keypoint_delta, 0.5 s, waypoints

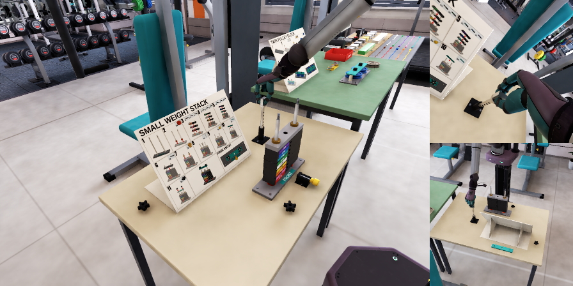R 183 441 962, -4 100 3, -77 -5 64, 6, tips 15 35 124, 23 57 125, 7 57 125, -10 40 62, -21 40 56. Base. Camera 640, -3 56 83, 100 5 0

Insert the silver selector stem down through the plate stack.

R500450500495499503505499495t502523490i498489496m499488494r500501495l500501497 B500500500
